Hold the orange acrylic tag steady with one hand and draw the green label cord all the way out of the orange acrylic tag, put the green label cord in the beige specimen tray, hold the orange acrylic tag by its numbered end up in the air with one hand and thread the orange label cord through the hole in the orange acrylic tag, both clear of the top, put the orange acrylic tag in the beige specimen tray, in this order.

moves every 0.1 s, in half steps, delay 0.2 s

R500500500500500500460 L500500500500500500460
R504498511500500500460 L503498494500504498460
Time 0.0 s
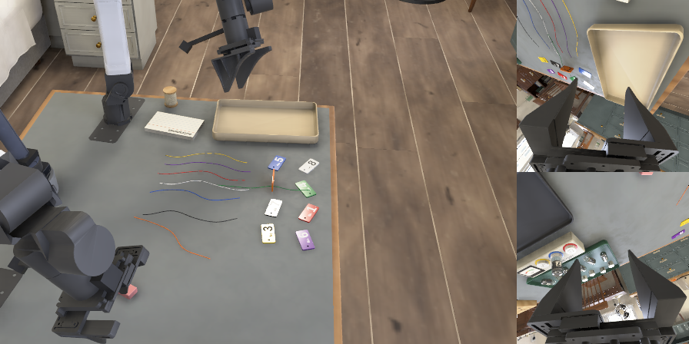C540 R449670372550586511523474594075 L487672535531583453540534585075

R512496526502500498460 L505496485500508498460
R527494554505498497463 L514490470499518494480
R545492579507496495500 L522482455500528490500
R557492602509496496500 L530478444499536486500
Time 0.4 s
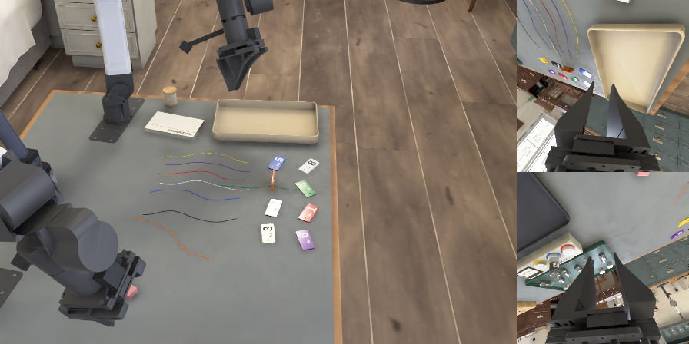C540 R451670376550586513523473594014 L487672533529583452543533584025

R567492614509496496500 L529480438499542484500
R570492618511496496500 L530484436499542484500
R572492621511496494500 L530490434499542484500
R569492624511496494500 L532492435499544484500
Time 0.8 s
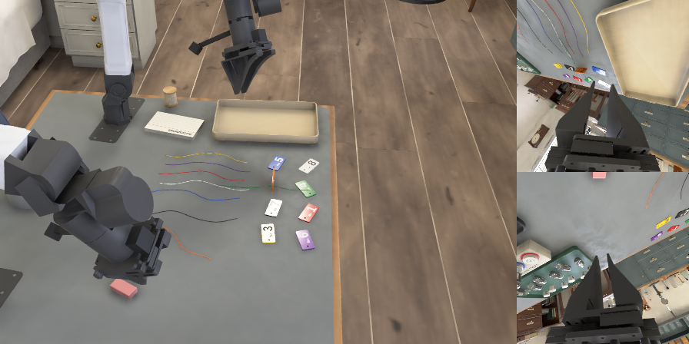C540 R461669395551584519519467592014 L492669523526580446563528572025

R567492624511494494500 L534494433499544482500
R565494623511494494500 L532496433499544482500
R565498623513494494500 L528498432499544484500
R563506623513496494500 L526504432499544484500
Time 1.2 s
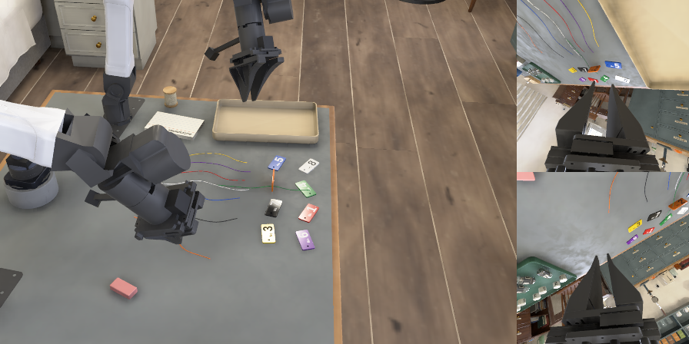C540 R472668416553581527515460590014 L497668513520578440581521554025

R564512621511496494500 L526510432501542484500
R562520621511494496500 L527522430501542484500
R560528620511494496500 L531532430499542482500
R558538616511496496500 L534538433499544482500
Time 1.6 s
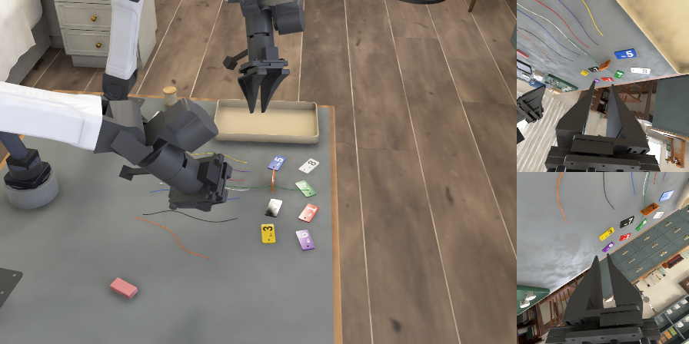C540 R481670436554577534511453588014 L501670502512577437594512533025

R559544614511496496500 L534540433499544482500
R559546612511496496500 L530538434499542482500
R558544608511494496500 L525534437499540484500
R550540596511496496500 L518526444498536487500
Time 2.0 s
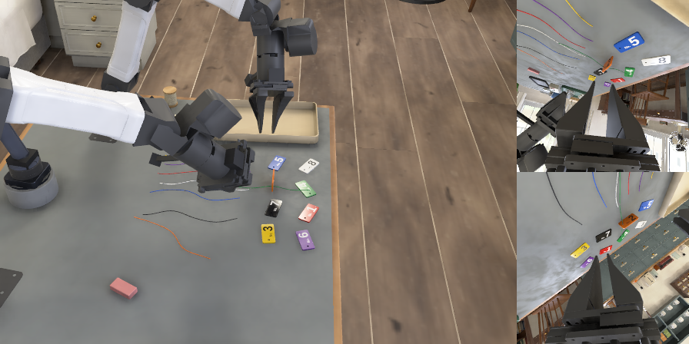C540 R491677455554574540508448585014 L506677492504576436600502509025

R539532576 L514520458499528492500
R525524553505498497500 L507514471499518496500
hold
hold
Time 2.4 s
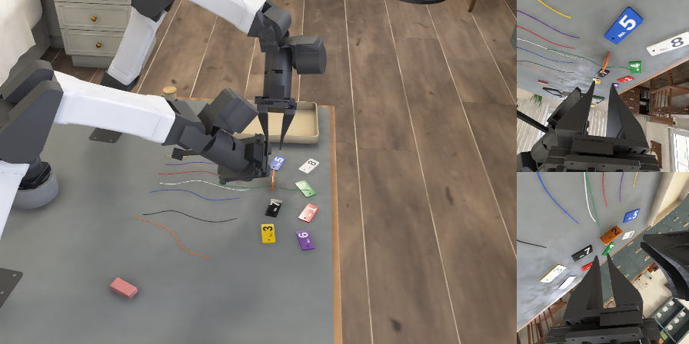C540 R497682468554571545505444583014 L509680485499576435600495493025

hold
R508502510 L499504492
R512510512502502500500 L498514487
R512520514504500503500 L497528483
R517534521506500503500 L496546479498502502500
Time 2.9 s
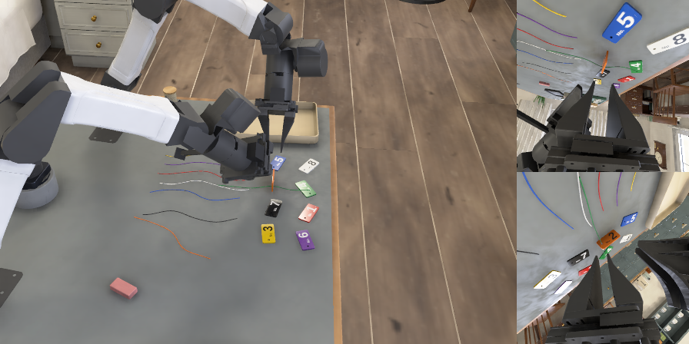C540 R497683469554571546504444582014 L509681484498576435600496492025

R518542526505500505500 L489562480497500504500
R520540526506500503500 L489566484
R518532524506500503500 L490558490501498504500
R515524519 L491544492
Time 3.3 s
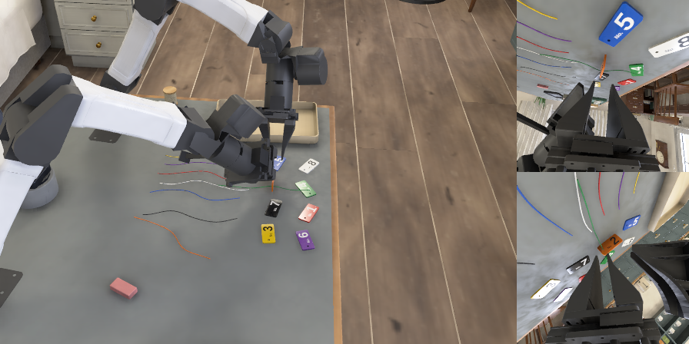C540 R499689472552571546506442582014 L509687481499575434599494492025

R513518519504500501500 L493536495
R510514514 L494528497
L494522499
hold
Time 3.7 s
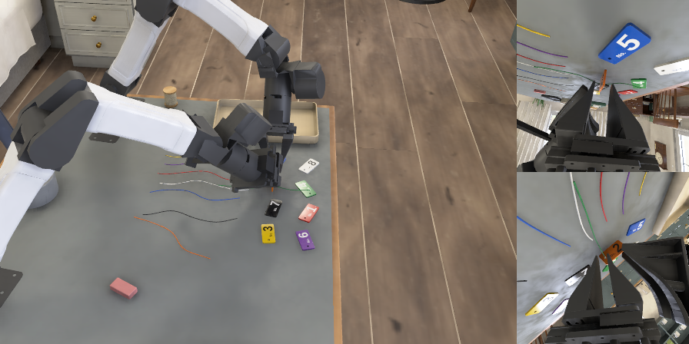C540 R502692474552571547507441581014 L509692480499575434600494492025

L492516499
R504504511 L492516499504500503475
R508510514502500500500
R511514516502502500500
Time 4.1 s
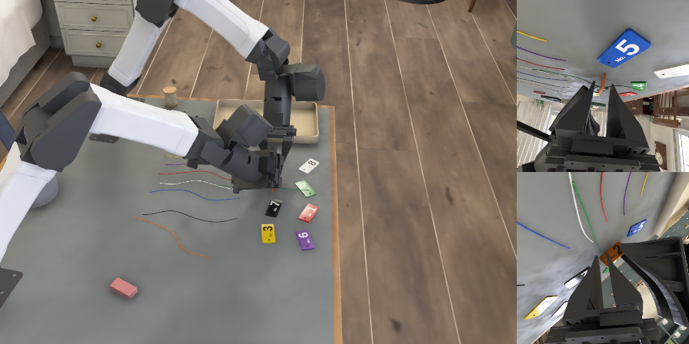C540 R502693474552571547507441581014 L509693480499575434600494492025

R515518517 L496512499501500504500
R515518517500502500500
R512514514
R508510512
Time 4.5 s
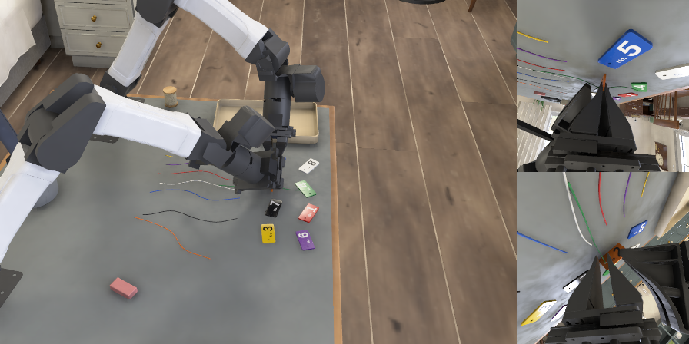C540 R503695475552571547508441580014 L509693480499576435600494492002

hold
hold
R501510506500500500486
hold
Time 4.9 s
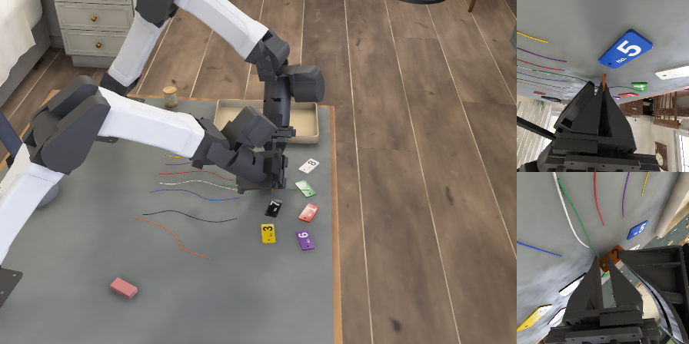C540 R504695476552571547508441580014 L509693480499576435600494492002

hold
hold
hold
hold
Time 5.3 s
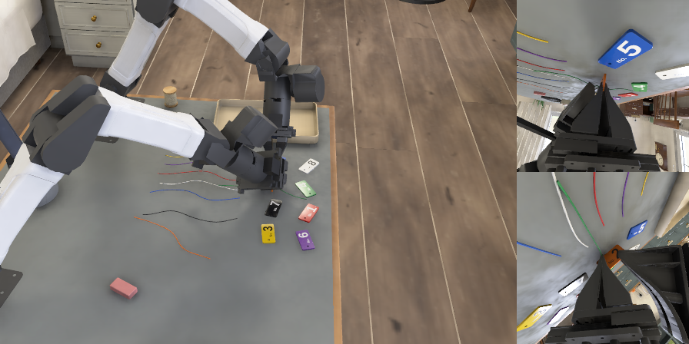C540 R504695476552571547508441580000 L509693480499576435600494492002

R501510504
R496500499
R487486494500500500500
R472468485502500498500
R458448476
R450430475503500496500
R447420478503500496500
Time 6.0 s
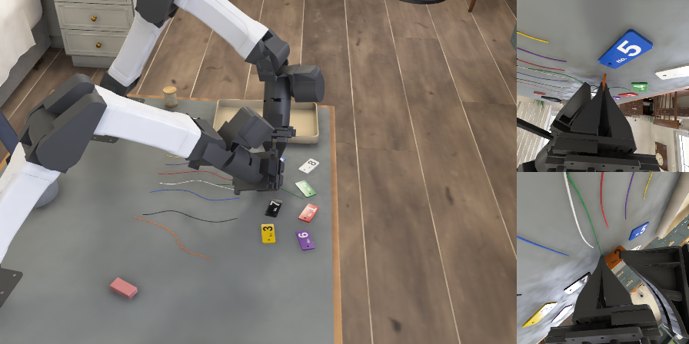C540 R500693473552572546509442581000 L509693480499576435600495492002

R445420478
R444424482500502502500
R443430488
R444432494
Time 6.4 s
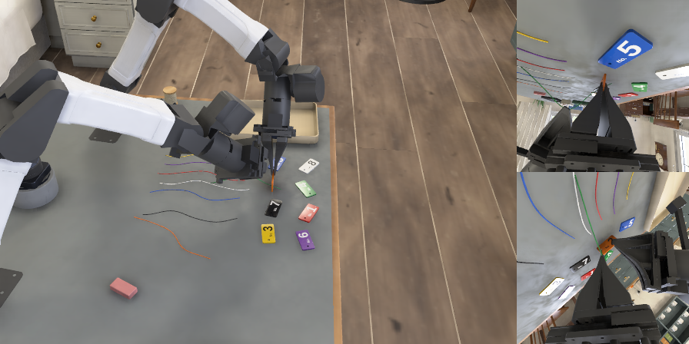C540 R492680470553570547508440580000 L509693480499576435600495492002

R446432494500500502500
R454432494500500500500
R464442496
R474456495500502498500
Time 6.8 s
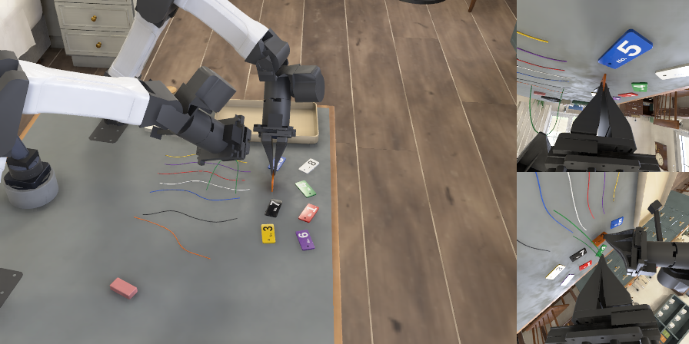C540 R485669469553571547508441580000 L509693480499576435600495492002

R484470499
hold
hold
hold
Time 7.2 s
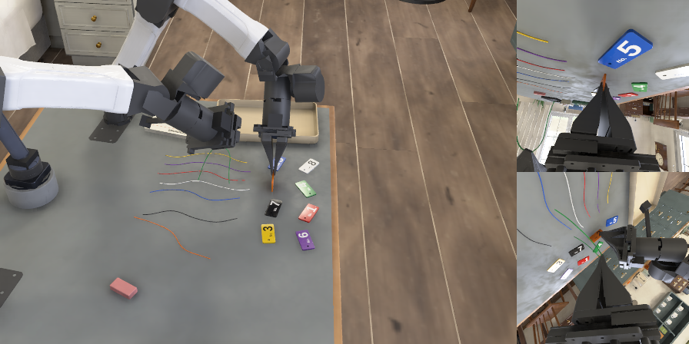C540 R482664469553570547508441580000 L509693480499576435600495492002

hold
hold
hold
hold
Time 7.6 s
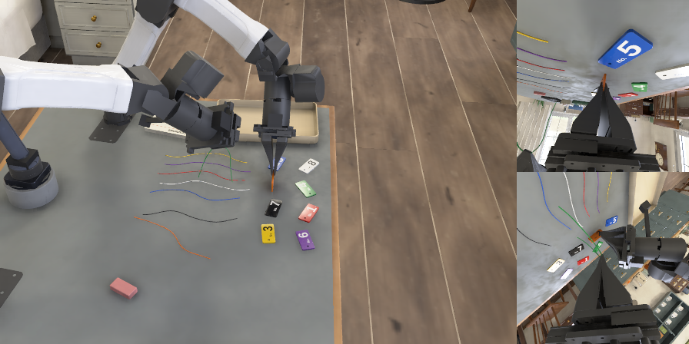C540 R482664469553570547508441580000 L509693480499576435600495492002

hold
hold
hold
hold
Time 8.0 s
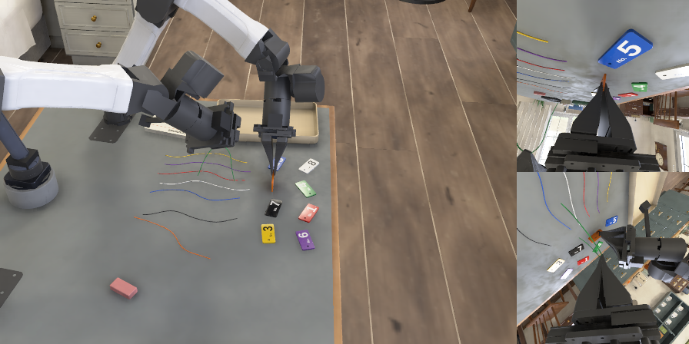C540 R482664469553570547508441580000 L509693480499576434600495492002

hold
hold
hold
hold
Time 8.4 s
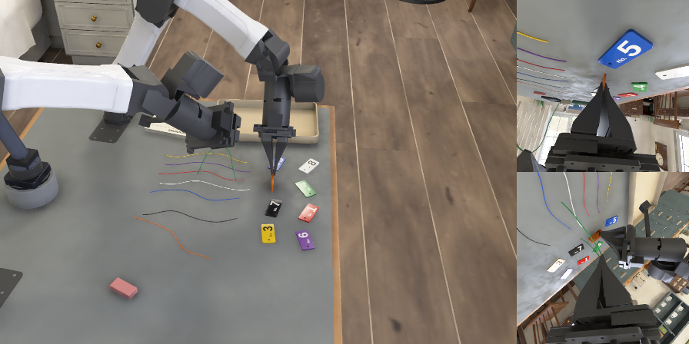C540 R482664469553570547508441580000 L509693480499576434600495492002

hold
hold
hold
hold
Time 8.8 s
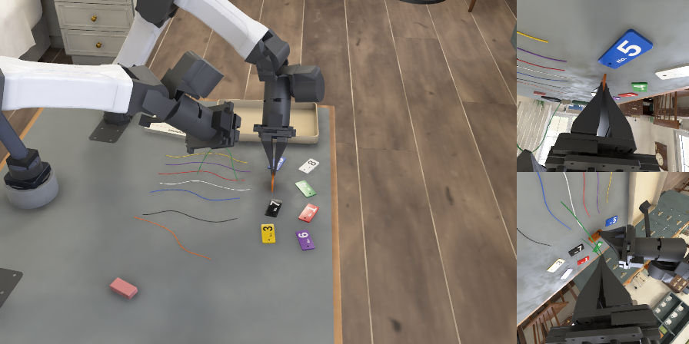C540 R482664469553570547508441580000 L509693480499576434600495492002

hold
hold
hold
hold
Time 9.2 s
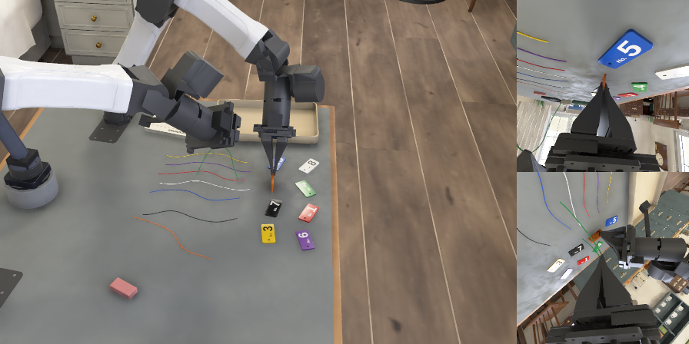C540 R482664469553570547508441580000 L509693480499576434600495492002

hold
hold
hold
hold
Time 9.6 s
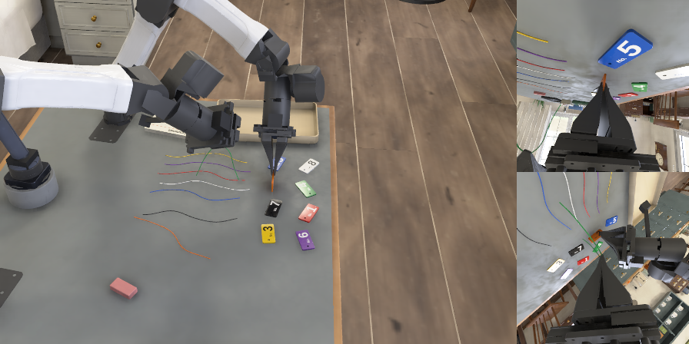C540 R482664469553570547508441580000 L509693480499576434600495492002

hold
hold
hold
hold
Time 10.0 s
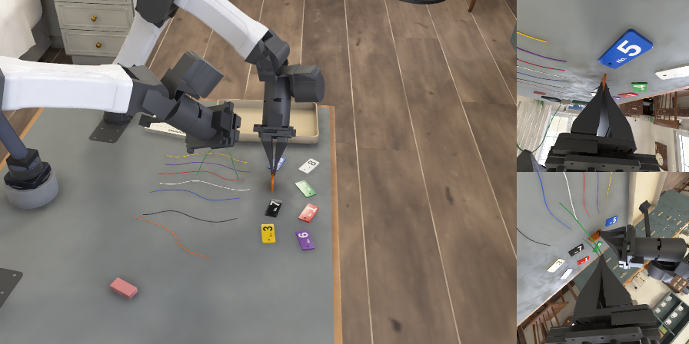C540 R482664469553570547508441580000 L509693480499576434600495492002

hold
hold
hold
hold
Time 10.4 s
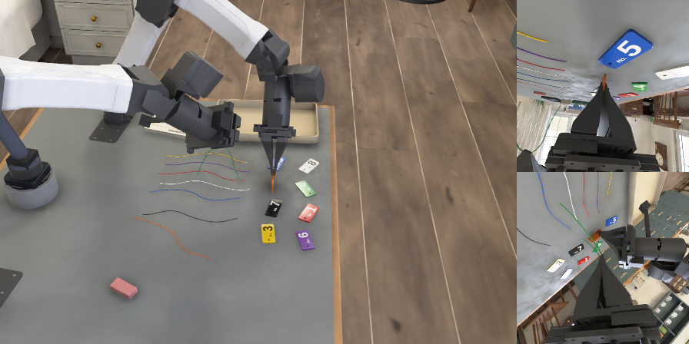C540 R482664469553570547508441580000 L509693480499576434600495492002

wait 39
L499490504500496502500
R496488501 L507464507498492500500
R504492513501498496500 L512424512496488499500
R513496531501494492500 L522384522493480495500
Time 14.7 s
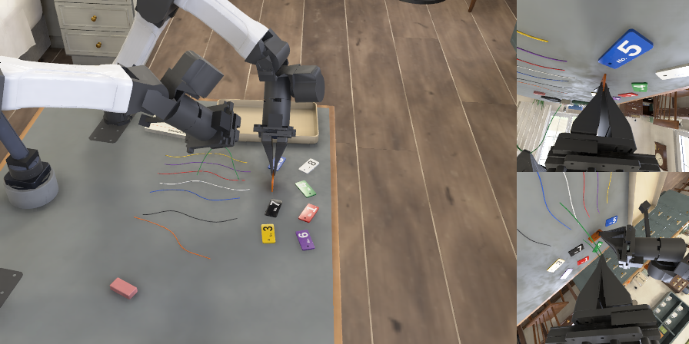C540 R482664469553570547508441580000 L509693481499576435600496494002

R526500559504490487500 L540362538489472492500
R539506588505486481500 L549366554487466492500
R542510607506484479500 L558396573487462494500
R542510615504482476500 L563430589487460494500
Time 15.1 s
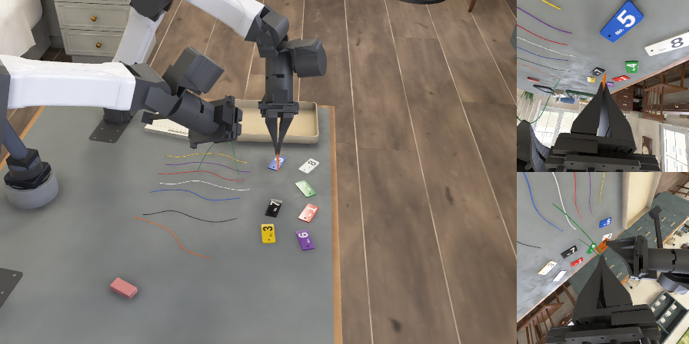C540 R485664476555566551501439579000 L514675487509573432600494507002

R542504619504482476500 L568456599487458496500
R542500619507480475500 L573468601487458496500
R541500621507480475500 L574470597489460496500
R539506621507480475500 L571478590489462496500
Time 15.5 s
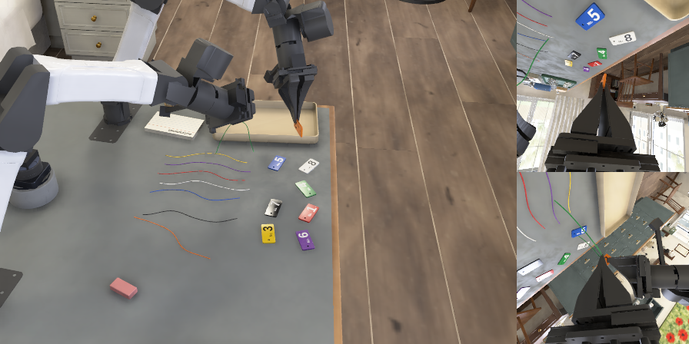C540 R491665496557557559484437576000 L524668503526569433595494531002

R537512620506480477500 L558490571490470498500
R534520614504480478500 L541498552492478501500
R529538597501482484500 L527500531494486501500
R521558573496486491500
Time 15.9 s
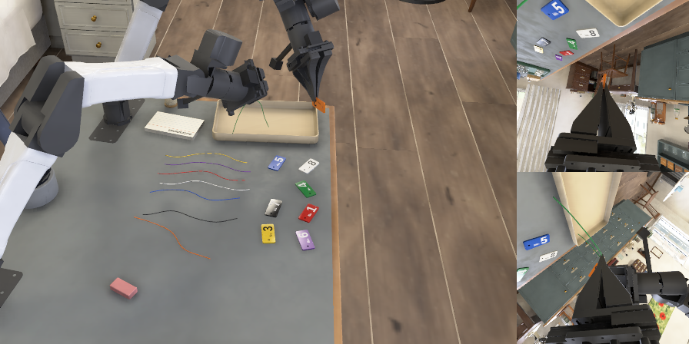C540 R498665515558546567467437571000 L533665516540565436587494549002

R513568543492492499500
R506564521491496503500 L509500504
R499548508493498505500
R497530506
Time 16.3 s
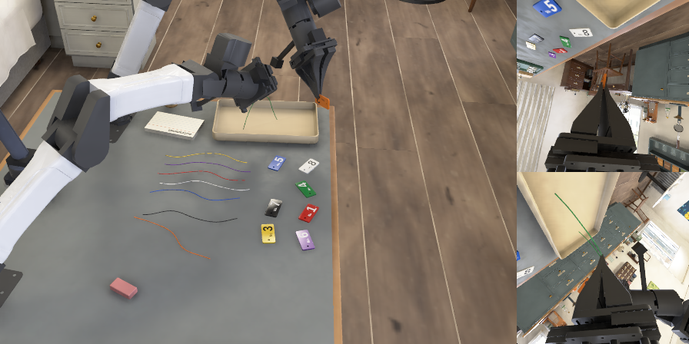C540 R502672524556545569461440570000 L534665518542565436586495551002

hold
hold
hold
hold
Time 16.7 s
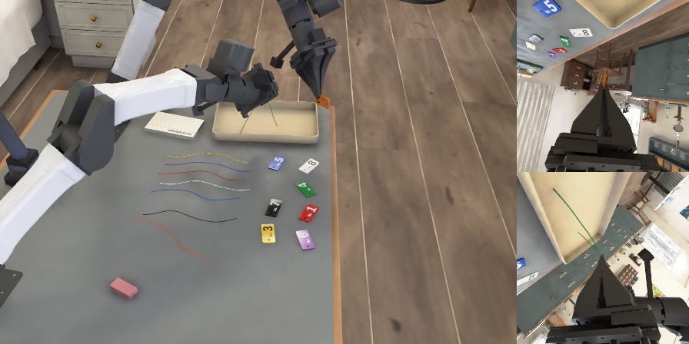C540 R502674524556546569462440571000 L534665518542565436586495551002

hold
hold
hold
hold
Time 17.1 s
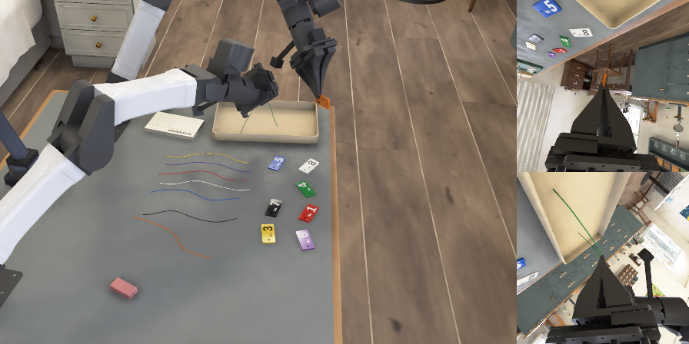C540 R502674524556546569462440571000 L534665518542565436586495551002

hold
hold
hold
hold
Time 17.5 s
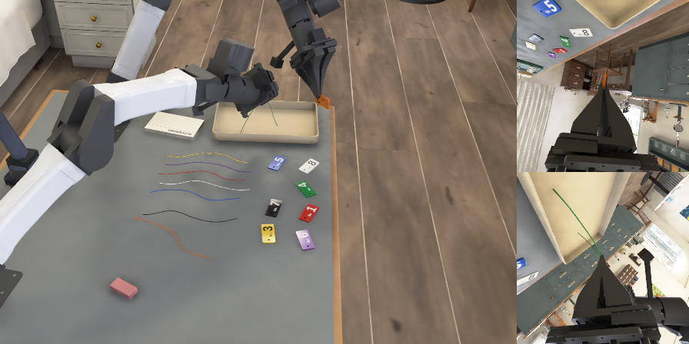C540 R502674524556546569462440571000 L534665518542565436586495551002

hold
hold
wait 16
R498532502495498503500
R500550500493498507500
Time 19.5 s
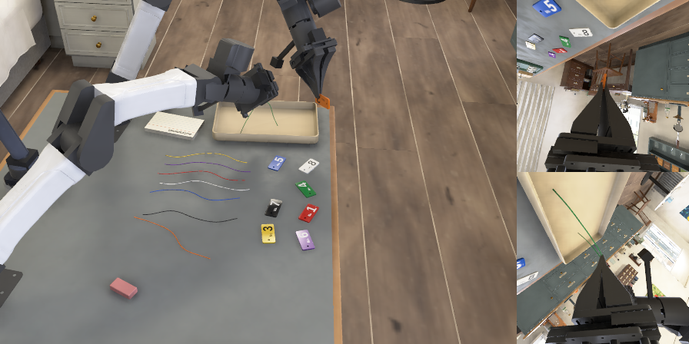C540 R502674524556546569462440571000 L534665518542565436586495551002

R498572500490496508500
R498582498488494510500
R498578498488494510500
R500564498490496508500
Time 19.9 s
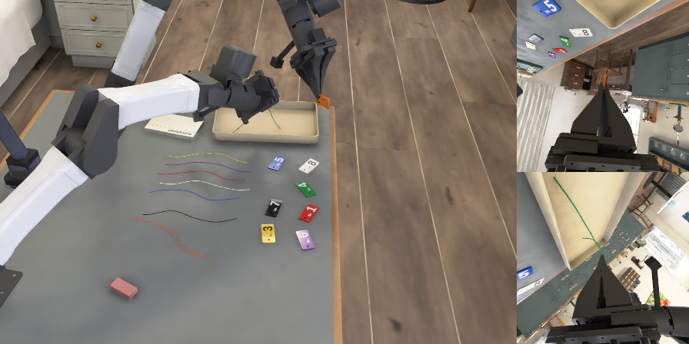C540 R502683524553550568463442572000 L534665518542565436586495551002

R503544496
hold
hold
hold
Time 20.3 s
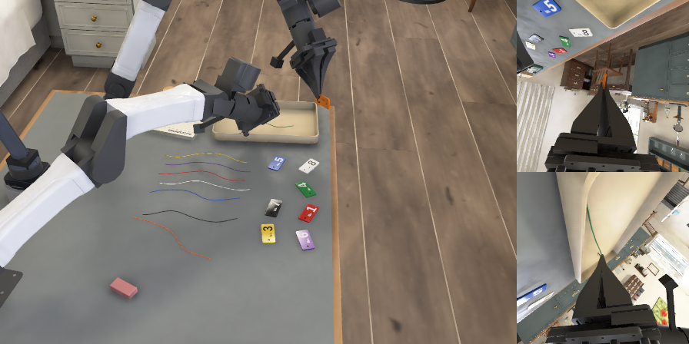C540 R502690524551554567464443574000 L534665518542565436586495551002

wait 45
R501514496498500502515
hold
hold
R501516496
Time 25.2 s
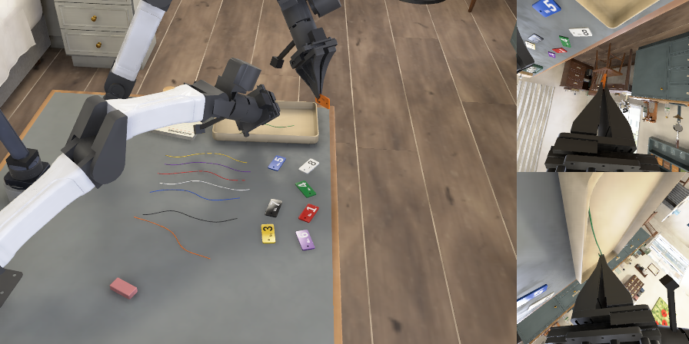C540 R502689524551554567464443574015 L534665518542565436586495551002

hold
hold
R500504498497496495500
R500492500494492489500
R500480500491488480500
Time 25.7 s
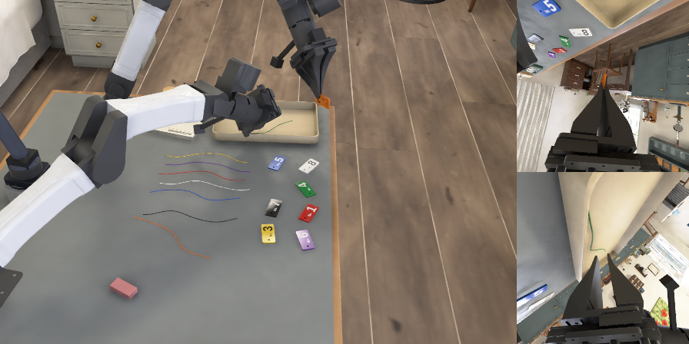C540 R502689525551554567463444574015 L534665518542565436586495551002

R498466502489484472500
R495458503488482465500
R493448507489480461500
R489442502487482461500
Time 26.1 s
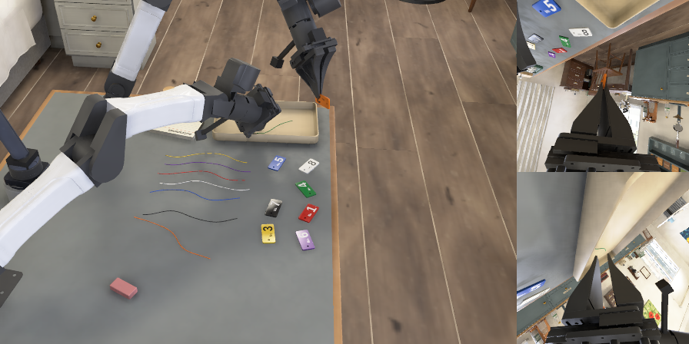C540 R502689524552553567451455574015 L534665518542565436586495551002

R487442492486486465500
R480450466487504481500
R472462440492520499500
R465474421494534511500
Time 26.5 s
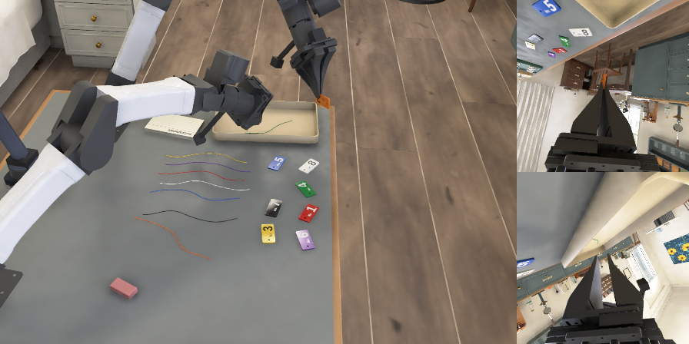C540 R499683522556550566439471574015 L534665518542565436586495551002

R460484418495538519500
R465488412494542521500
R463490414494540521500
R461490412494540521500
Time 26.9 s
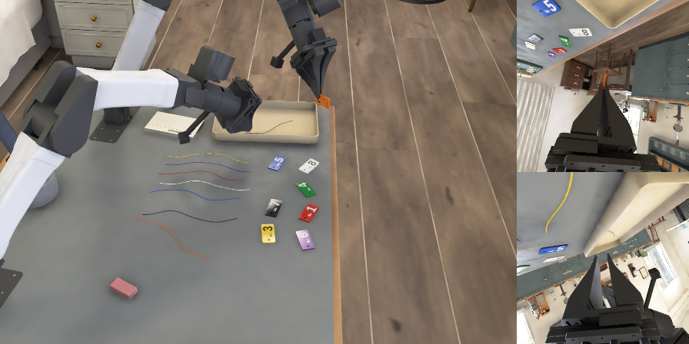C540 R494682508563559551459470586015 L534665518542565436586495551002

R461490412496540522500
R461488410496540522500
R461486410496542522500
R461486412494542521500
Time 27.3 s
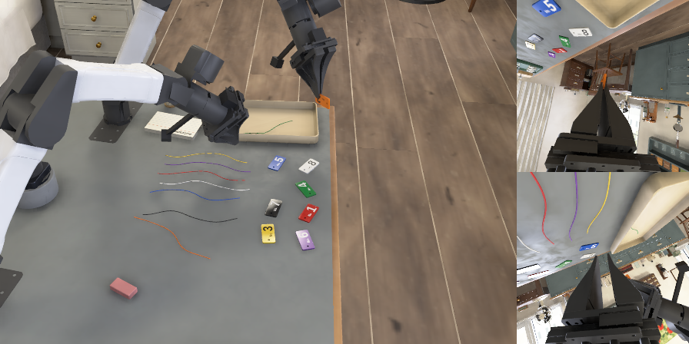C540 R488682494564569534484469594015 L534665518542565436586495551002

R461488414494540521500
R459488411494540521500
R459488409494540521500
R457486409494542521500
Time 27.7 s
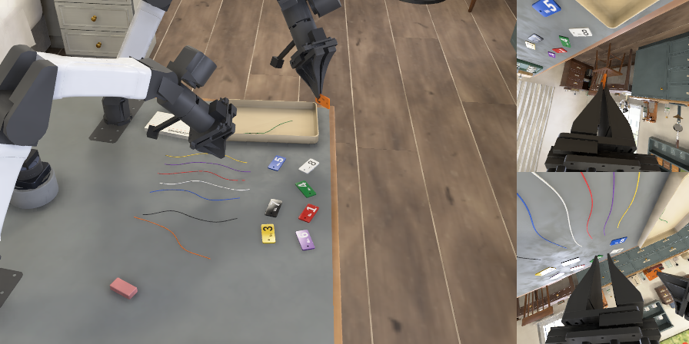C540 R481681480560578517509472595015 L535665518542565436586495551002

R457486413494540521500
R459488413496540522500
R459492413496540522500
R457492411494542521500
